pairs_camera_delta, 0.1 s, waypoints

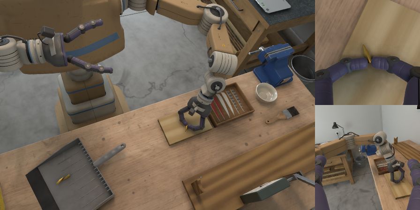R -150 -162 620, 95 -16 28, 23 94 -24, 126, tips 0 -74 146, 0 74 147. L 122 91 929, -33 74 58, -78 -56 27, 4, tips 0 13 130, 0 -7 129. Camera 868, 11 -46 -88

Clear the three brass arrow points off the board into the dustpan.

R: position x=+0 y=+0 z=+0 rotation rx=+0.0 ry=+0.1 rz=+0.0 | L: position x=+0 y=+0 z=+1 rotation rx=-0.4 ry=-0.5 rz=+0.2 grip=-3 thumb thumb_x=+0 thumb_y=-1 thumb_z=+0 index index_x=+0 index_y=+1 index_z=+0
